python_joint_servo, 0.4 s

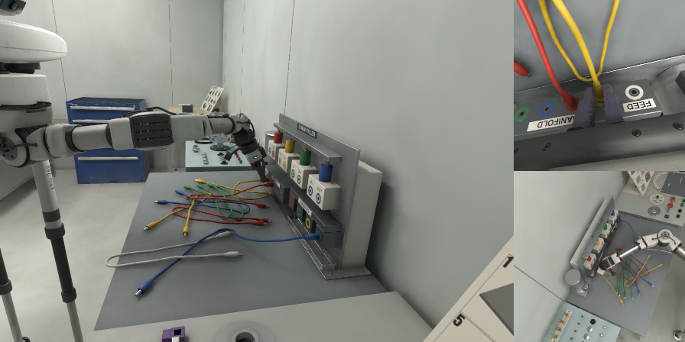R joints 7 101 -98 80 79 -69 57, 841 348 868, 43 14 -89, -33 94 -1, 13. Torso joints 546. Base. Camera 926 -680 1240, -10 94 -32, 99 13 5
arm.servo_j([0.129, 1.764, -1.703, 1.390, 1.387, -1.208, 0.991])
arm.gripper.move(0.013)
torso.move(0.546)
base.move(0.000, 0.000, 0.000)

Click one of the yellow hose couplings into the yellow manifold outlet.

arm.servo_j([0.109, 1.748, -1.712, 1.345, 1.335, -1.158, 0.981])
arm.gripper.move(0.000)
